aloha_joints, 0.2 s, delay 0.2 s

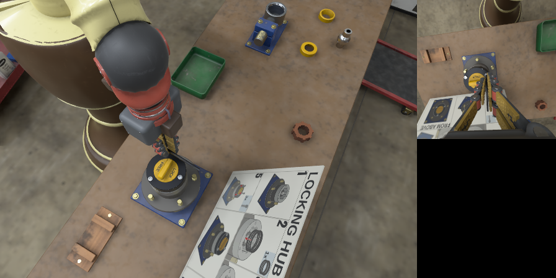R joints 35 9 32 94 0 44 -22, 475 -312 191, 1 0 -100, 22 97 0, 4. Torso joints 259. Camera 629 -487 726, -13 38 -91, 94 35 1
[0.615, 0.160, 0.559, 1.633, 0.002, 0.777, -0.392, 0.03, 0.259]

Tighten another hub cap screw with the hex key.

[0.607, 0.150, 0.562, 1.645, 0.000, 0.771, -1.267, 0.00, 0.259]
